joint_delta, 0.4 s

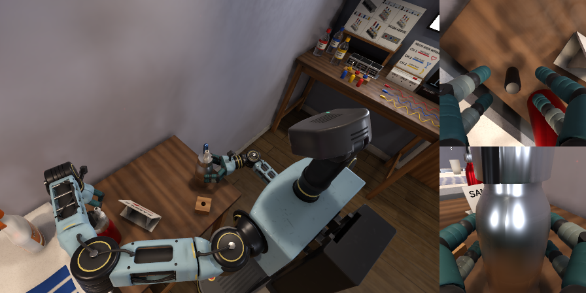R joints -15 -6 -6 111 -106 66 -171, 415 23 93, 37 93 -8, 93 -37 0, 66, tips 19 -41 131, 19 42 131, -19 42 131, -19 -41 131. L joints 95 65 -106 72 98 -76 59, 529 457 108, 7 -6 -100, -59 -81 1, 48, tips 18 32 131, 19 -32 131, -19 -32 131, -19 32 131. Torso joints 743. Base. Camera 1 401 951, 43 -46 -77, -63 -77 11

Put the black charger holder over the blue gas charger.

R500500499498498500501486t499526496i499461490m499461490r499537490 L460495498493500546501499t500500500i500500500m500499500r500501500 B500500500
